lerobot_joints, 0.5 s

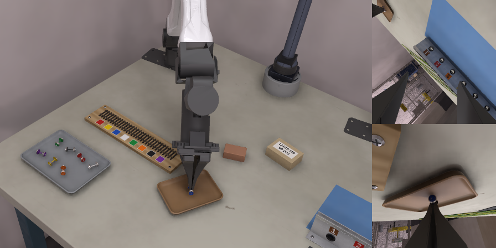R joints 34 25 104 10 93 2, 466 -36 23, 57 32 -76, -51 86 -1, 2. L joints -41 -15 130 47 37 -20, 307 349 119, 66 -47 -58, 4 80 -60, 75. Camera 1044 211 733, -68 -32 -66, -47 88 6
{"right_j1.pos": 33.8, "right_j2.pos": 24.8, "right_j3.pos": 104.2, "right_j4.pos": 10.4, "right_j5.pos": 92.6, "right_j6.pos": 2.1, "right_grip.pos": 2, "left_j1.pos": -41.2, "left_j2.pos": -15.0, "left_j3.pos": 129.7, "left_j4.pos": 47.4, "left_j5.pos": 37.5, "left_j6.pos": -20.3, "left_grip.pos": 100}

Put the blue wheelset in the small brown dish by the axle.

{"right_j1.pos": 33.8, "right_j2.pos": 25.1, "right_j3.pos": 104.2, "right_j4.pos": 10.0, "right_j5.pos": 92.5, "right_j6.pos": 1.8, "right_grip.pos": 46, "left_j1.pos": -41.2, "left_j2.pos": -15.0, "left_j3.pos": 129.7, "left_j4.pos": 47.4, "left_j5.pos": 37.5, "left_j6.pos": -20.3, "left_grip.pos": 100}
